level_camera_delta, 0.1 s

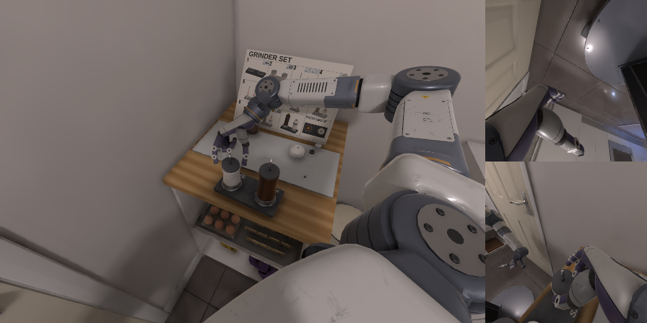R -37 423 399, -5 80 -60, -100 0 9, 45, tips 15 5 124, 15 88 125, 6 44 74, -10 40 65, -22 40 59. L -213 830 -156, 57 21 -80, 48 -87 12, 96, tips 15 12 123, 21 -106 124, 4 -106 125, -13 -107 122, -28 -104 102. Base. Head -37 47. Camera 1413, 0 73 68, 100 0 0

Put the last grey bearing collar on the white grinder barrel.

R500467500500500500499t500500500i500500500m500500500r500500501l501499501 L500500500 B500500500
